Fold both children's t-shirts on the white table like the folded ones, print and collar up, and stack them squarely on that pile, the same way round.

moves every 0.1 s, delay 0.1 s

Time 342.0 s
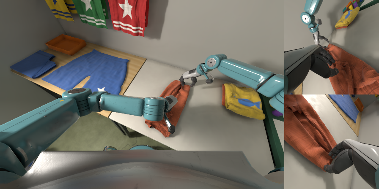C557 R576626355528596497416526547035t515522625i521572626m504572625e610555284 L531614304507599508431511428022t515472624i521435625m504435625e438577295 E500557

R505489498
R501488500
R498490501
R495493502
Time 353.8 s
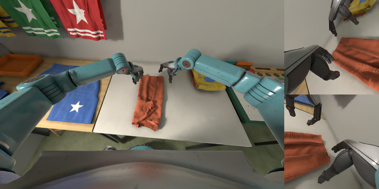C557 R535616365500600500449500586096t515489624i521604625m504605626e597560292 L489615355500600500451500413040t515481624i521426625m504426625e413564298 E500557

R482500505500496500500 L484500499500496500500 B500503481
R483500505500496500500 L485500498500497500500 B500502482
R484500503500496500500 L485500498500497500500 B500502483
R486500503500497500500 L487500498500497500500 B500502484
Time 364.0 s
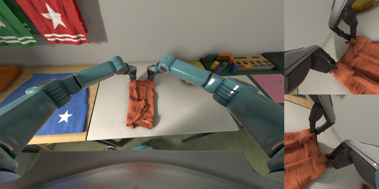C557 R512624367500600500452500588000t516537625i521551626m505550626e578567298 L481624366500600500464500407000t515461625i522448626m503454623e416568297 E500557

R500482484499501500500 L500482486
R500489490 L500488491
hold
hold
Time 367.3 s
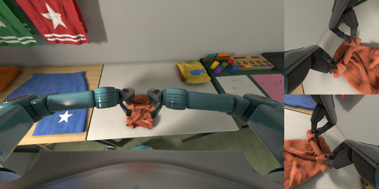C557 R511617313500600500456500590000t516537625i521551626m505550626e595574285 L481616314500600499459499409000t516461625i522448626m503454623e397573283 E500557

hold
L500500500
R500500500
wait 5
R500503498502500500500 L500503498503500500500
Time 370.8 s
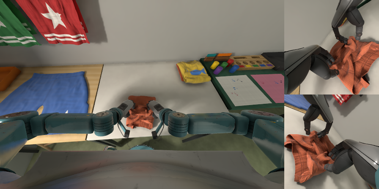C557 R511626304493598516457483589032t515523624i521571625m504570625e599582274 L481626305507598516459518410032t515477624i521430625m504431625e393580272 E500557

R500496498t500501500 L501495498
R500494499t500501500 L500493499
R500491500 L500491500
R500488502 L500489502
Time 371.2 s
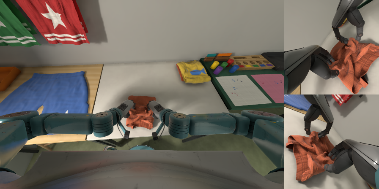C557 R511624303493598516457483589030t515524624i521569626m504569625e599582274 L481623305507598516459518410031t515476624i521430625m504431626e393580272 E500557

R500486504 L500486504
R499485507 L499485508
R499485511 L499485511
R499487514 L499487513
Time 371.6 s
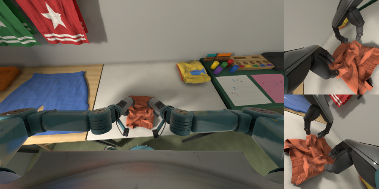C557 R511618305493598516457483589030t515524624i521569626m504569625e599580277 L481618306507598516459518410031t515476624i521430625m504431626e393578274 E500557

R499489514e500490510 L499489514
R499494509 L500494510
hold
hold
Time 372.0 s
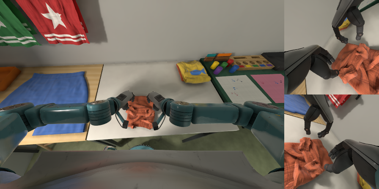C557 R511614310493599516457483589030t515524624i521569626m504569625e598577280 L480614312507598516459518410031t515476624i521430625m504431626e393576277 E500557

hold
R500500504499500500500t500504500i500494500m500495500 L500501505498500500500t500496500i500504500m500506500
R500501508498500500500 L500502510497500501500
R500502510497500500500t500504500i500494500m500495500 L500503512497500501500t500496500i500504500m500506499e502493508
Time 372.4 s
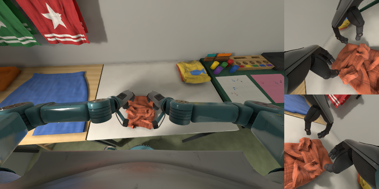C557 R511614311493599515457484589026t515526624i521566626m504567626e598576281 L480614313507599515459516410027t515475624i521432625m504433626e393575278 E500557

R500504510496500499500t500504500i500494500m500494500 L500503512497500501500t500496500i500504500m500506499
R500505510496500499500i500494500m500495500 L501505512496500501500t500496500i500504500m500505500
R500506509496500499500t500504501i500494500m500494500 L501506511496500500500t500496500i500505500m500504500
R500507508496500499500t500504500i500494499m500494499 L501507509496500500500t500496500i500505500m500504500
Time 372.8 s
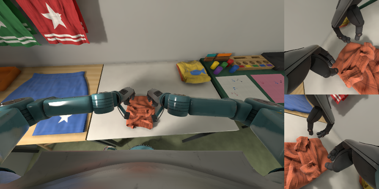C557 R511616315494599509457489590015t515530624i521559626m504560626e598575282 L481616318505599509459510409016t515470624i521437625m504440625e395573281 E500557

R500508507496500499500t500505500i500494500m500494500 L501508508496499501500t500496500i500505500m500505500
R500511506496500499500t500506500i500494500m500495500 L502511508495499501500t500496500i500505500m500505500
R500514505495501499500m500495500 L502513507495499501500t500496500i500505500m500505500
R499516503495501500500t500505500m500496500 L501515505495499501500t500496500i500505500m500505500
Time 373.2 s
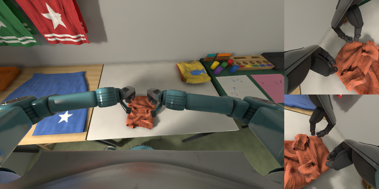C557 R511620318496600503457496590002t515536625i521553626m504554626e596575284 L481620321504600502460504408006t516465624i521443625m504446625e396573282 E500557

R499516501495501500500t500506500 L500515502495499500500t499496500i500505500m500503500
R500515497496500500500t500502499i500498499m500500499 L501513497496500500500t499496500i500504500
R500512493496500500500t500510496i499493497m500496498 L501510493496500500500t500496500i500503500
R500507489496501500500t502520492i498486494m500493497e500500500 L500506488496500500500t500496500
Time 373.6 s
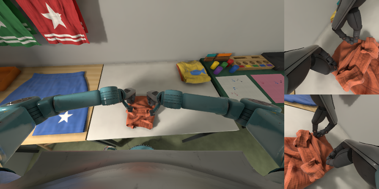C557 R510626317496600496458502591000t515540625i521551626m504551625e595576283 L482626321503600496461497408000t515461624i521448626m504449625e398575283 E500557

R499502485496501500500t501514495i499491496m500495498 L500503484496499500500t501492497i499507497m500504498
R500500483496501499500t501505499i500496499m500499500 L499501482496499500500t502479491i498516493m501509496
R501500482496501499500t502507498i501492498m500499500 L500501481496499500500t504469484i497523488m501512494
R500500482496501500500t503519492i499484493m501495497 L500501480496499500500t505469484i499523489e498500498
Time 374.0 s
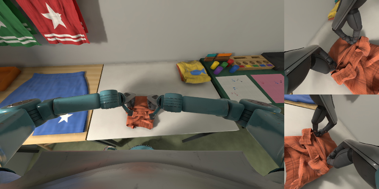C557 R510627311497599490459508591000t514542624i521551626m504548624e595577283 L481627314504599490462492408000t514458624i518450625m504452624e398576281 E500557

R500501483495501501500t505531484i497476488m501491495 L500501480495499500500
R500501483495501501500i497477488m501491494 L499500482495499500500
R500500483495501501500t506531484 L500501481495499499500i497522488
R500499483496501500500i497480489m501491495 L500501481496499499500
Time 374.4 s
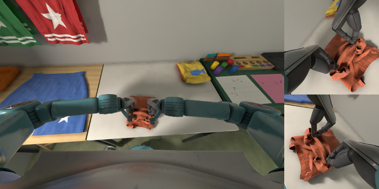C557 R510628303495599483460513591000t513543623i521546624m504548624e596578281 L481627305504598483463486408000t515457624i521451625m507453624e397577280 E500557

R500499483496501500500 L500501480496499499500
R499500482496501500500 L501501479496499500500
R499500481497501500500 L501501479497499500500
R499500482497500500500 L501501480497500500500
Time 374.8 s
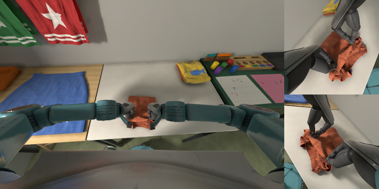C557 R510627295495597478462519591000t513544623i521547625m504548624e596580279 L482628296506597478464481408000t515457623i522451625m507453624e397579277 E500557

R500499484497500500500 L500500481497500500500
R500495488 L499495486
R501490492e500497504 L499490491499499500500
R501487500501501500500 L499487499501498500500
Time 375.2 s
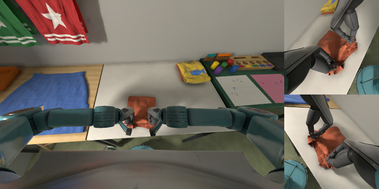C557 R510626289495597475462521590000t513544623i521547625m504548624e596582278 L482627289506597475465478409000t515457623i522451625m507453624e396580275 E500557

R501487506501502500500 L498486506e499493507
R501487511502502501500 L498486511502499500500e498490508
R501488514502502501500t504514494i499492496m501497498 L498487515502498499500i497520489m498508495
R502489515502502501500t504513495i499493496 L498489516502498499500t504474486i497517491m498506496
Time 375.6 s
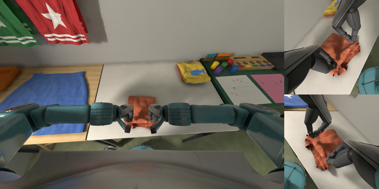C557 R511620292493597478464519591000t513544623i521547625m504548624e596579280 L481621292507597477467481408000t515457623i522451625m506453624e396578278 E500557

R502491515502502501500t503509496i499495497m500499499 L498490516502498499500t502482491i498512494m499504497
R501493515502502500500t502511495i498493497m500498499 L498492515502498500500t502493496i500506497m501499500
R501494514502501500500t501503498i499497499m499500500 L499493514502498500500t501499499i500503499m501498501
R501494513502501500500t500499500i500499500m500501501 L499494513502499500500t500503500i499500500m500498501
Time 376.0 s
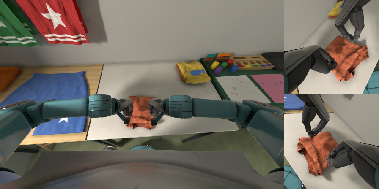C557 R511617298492598480467516593000t514544623i522550625m504549624e596577282 L480617299508598480470484406000t514456622i523450625m503452624e395575280 E500557

R502494513502502500500i500499500 L499494513502499500500i499500500
R502495513502502500500 L499495513502498500500
R502495513t500501499 L499495513502498500500
R502496513502501500500 L499496513
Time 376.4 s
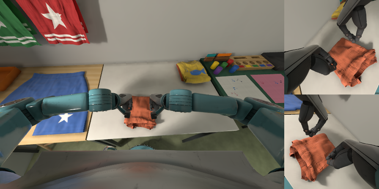C557 R512614304492598483469513594000t514542623i522551626m504550625e596575283 L480614304509598483472486405000t514459623i522449625m503450625e396574281 E500557

R502497512502502500500 L499497512502499500500t500499500i500501500
R501498512 L499498511i500502500
R501498511501501500500t501502500m500499499 L500498511501499500500t500498500m501500500
R501498511502501500500 L500498511501499500500i499502499m501501500
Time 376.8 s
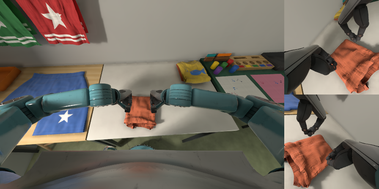C557 R513613309491599485471512595000t514542623i522550626m504550625e597574284 L479613310509599485473488404000t514459623i522449626m503450625e396573282 E500557

R502498510 L500498509502499500500t501498500
R501499506i499498499 L500499506
L500500502
hold
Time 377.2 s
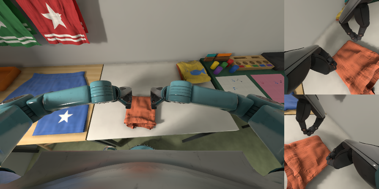C557 R513613313491599487471510595000t514542623i522550626m504550625e597573285 L479613313509599487474490404000t514458623i522449626m504450625e396572283 E500557

hold
hold
R500500505500501500500 L500500506
R500500510500502500500t501496501i501505501m500506501e500496504 L500501512t500504500i500496500m500495500
R500501514500502501500t500485501i501512501m500512501 L500502515t500515501i501486502m500488501e500495505
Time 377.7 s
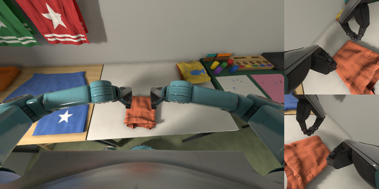C557 R513613313491599487472510595000t514542623i522550625m504550625e596573285 L479613314509599487474490404000t514458623i522449626m504450625e396572283 E500557

R501503515500502500500t500478501i501519501m499522501 L500502516500501499500t500522501i502478501m500479501
R501503516500502500500t500481500i500518500m501516500 L501503518t500519500i500483500m500485499
R500504517500503500500i499514499m501513500 L501504518500501500500t501511500i498488498m500486499
R500506516500503500500t501496500i498507499 L501506517500502500500i498495499
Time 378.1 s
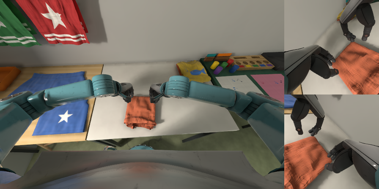C557 R513613320491599487475510596029t514523624i523567626m503568626e596572286 L479613321510599487473490404030t514477624i523431627m504433626e397570285 E500557

R500507515500503500500 L501507515
R500508513 L501508513
R499510511501502500500 L501509512500500500500
R499512509 L502512509
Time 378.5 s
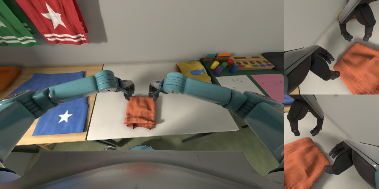C557 R513616326490599487478511597040t515519624i521574625m504574626e594573287 L480616327509599486471490405040t515481624i521426626m504425625e399570286 E500557

R500513508500501500500 L502514507500499500500
R500513506 L501514506
R500512504 L501512504500499500500
R500507502 L500507502
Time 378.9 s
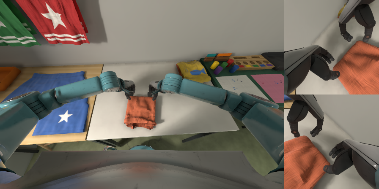C557 R513621330490599487480510597040t515519624i521574625m504574626e592574287 L480622331509599486472489405041t515481624i521426626m504425625e401573286 E500557

L500502501
hold
R500500500
R500502500 L500502500
R499512500 L500511501
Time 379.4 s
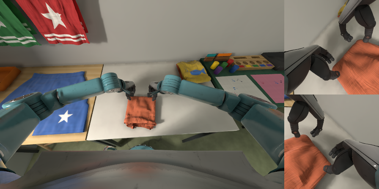C557 R513623330490599488480510597040t515519624i521574625m504574626e592575286 L481624332509599486473489404041t515481624i521426626m504425625e401573286 E500557

R498522499 L500521501
R498524499e497507496 L499523501
R499519500 L500519501
R499511500 L500511501
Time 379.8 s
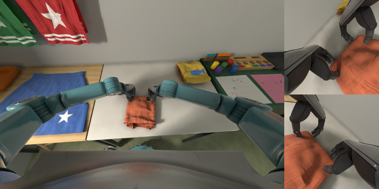C557 R512632330490599487480510597040t515519624i521574625m504574626e591578285 L480632332509599486473489404041t515481624i521426626m504425625e402576284 E500557

hold
R500501500
hold
R500500500500501500500
Lt500499500
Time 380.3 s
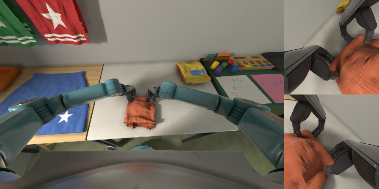C557 R512634330490599487480510597040t515519624i521574625m504574626e590579285 L480633332509599486473489404041t515481624i521426626m504425625e403577284 E500557

R500500500
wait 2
R500501500 L500501500
L500502500t499500500
R500502500
hold
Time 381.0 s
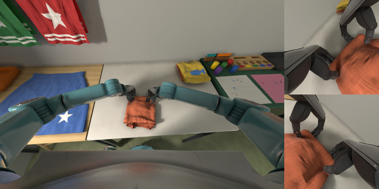C557 R512634330490599488481510598040t515519624i521574625m504574626e590579285 L480634332509599486473489404040t515481624i521426626m504425625e403577284 E500557

L500501499
R500501500 L500502499
L500502500
hold
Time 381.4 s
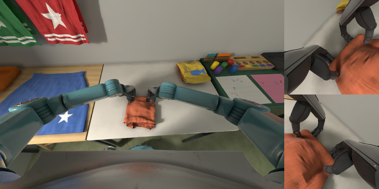C557 R512634330490599487481510598040t515519624i521574625m504574626e590579284 L480634332509599486473489404040t515481624i521426626m504425625e403577284 E500557

hold
Rm500501500
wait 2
Rt500501500i500498500m500499500 Lt500499501i500502500
R500501499t500505500i500495500m500495500 L500501499t500495500i500506500m500504500
R500502498i500495500 L499501498
R500502497t500505500i500495500m500495500 L499501498t500494500i500506500m500504501
